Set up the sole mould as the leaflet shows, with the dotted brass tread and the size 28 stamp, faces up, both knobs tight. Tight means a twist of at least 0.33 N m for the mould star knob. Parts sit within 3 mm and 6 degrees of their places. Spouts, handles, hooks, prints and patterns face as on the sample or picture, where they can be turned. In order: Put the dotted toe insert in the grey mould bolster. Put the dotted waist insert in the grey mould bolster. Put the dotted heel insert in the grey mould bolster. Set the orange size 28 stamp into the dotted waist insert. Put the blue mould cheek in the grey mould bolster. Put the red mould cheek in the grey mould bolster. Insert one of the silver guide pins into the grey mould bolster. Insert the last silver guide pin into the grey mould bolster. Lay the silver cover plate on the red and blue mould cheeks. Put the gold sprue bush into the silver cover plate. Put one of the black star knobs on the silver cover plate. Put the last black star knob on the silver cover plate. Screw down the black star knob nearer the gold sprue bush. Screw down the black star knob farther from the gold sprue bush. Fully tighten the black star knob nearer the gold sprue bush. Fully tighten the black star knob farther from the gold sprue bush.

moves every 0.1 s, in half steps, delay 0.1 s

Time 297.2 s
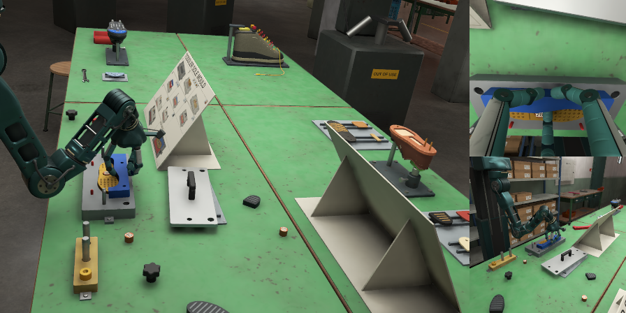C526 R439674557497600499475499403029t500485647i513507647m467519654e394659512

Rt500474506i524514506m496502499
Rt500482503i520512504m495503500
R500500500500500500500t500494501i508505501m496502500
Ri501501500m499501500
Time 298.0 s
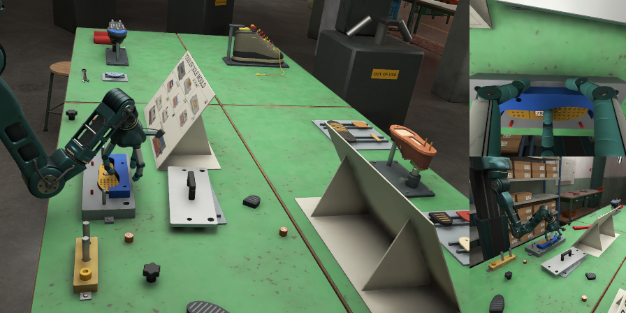C526 R438674557497600499475499403067t500458653i537521653m463521653e394659512

hold
hold
R500500500
R502500499
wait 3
R500486500
R503472497502500499500t500501500i499499500
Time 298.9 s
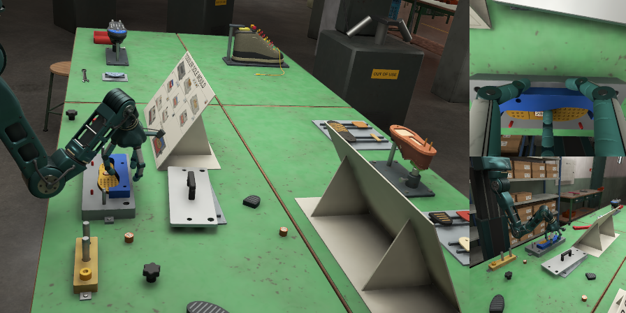C526 R439674557497600499475499403067t500458653i537521653m463521653e395659512

R515464476506504493500t500505499i494497499m505497499
R530464449511508484500t500501500i498499500m502499500
R543468426514510476500
R551472414515512469500
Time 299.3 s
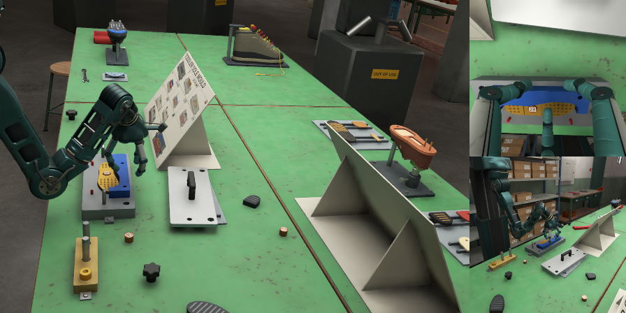C526 R443667550505600505472506404061t500461653i533519652m466520652e397659511

R554476410514514467500
R554476410509514465500
R551478409506514464500
R549478408503514463500
